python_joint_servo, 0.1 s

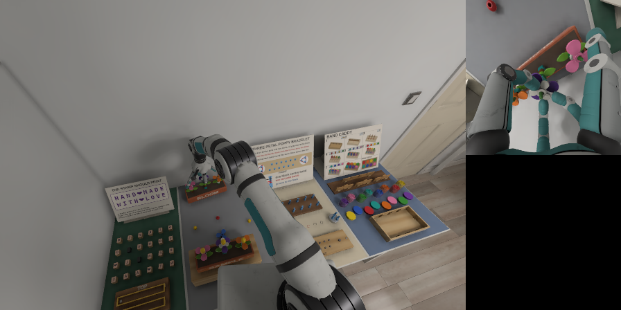R joints -27 70 58 0 52 9, 676 314 147, 0 0 -100, 95 31 0, 29, tips 0 -23 132, 98 -32 141, 14 18 133, -13 18 133, -97 -32 140. Torso joints 824. Base. Camera 24 185 1009, 69 -4 -73, -5 -100 0
arm.servo_j([-0.469, 1.215, 1.012, 0.002, 0.915, 0.151])
arm.gripper.move(0.029)
arm.move_thumb(0.000, -0.023, 0.132)
arm.move_index(0.098, -0.032, 0.141)
arm.move_middle(0.014, 0.018, 0.133)
arm.move_ring(-0.013, 0.018, 0.133)
arm.move_little(-0.097, -0.032, 0.140)
torso.move(0.824)
base.move(0.000, 0.000, 0.000)

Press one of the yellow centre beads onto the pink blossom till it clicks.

arm.gripper.move(0.035)
arm.move_thumb(0.000, -0.025, 0.132)
arm.move_index(0.108, -0.035, 0.133)
arm.move_middle(0.015, 0.021, 0.132)
arm.move_ring(-0.015, 0.021, 0.133)
arm.move_little(-0.106, -0.035, 0.134)
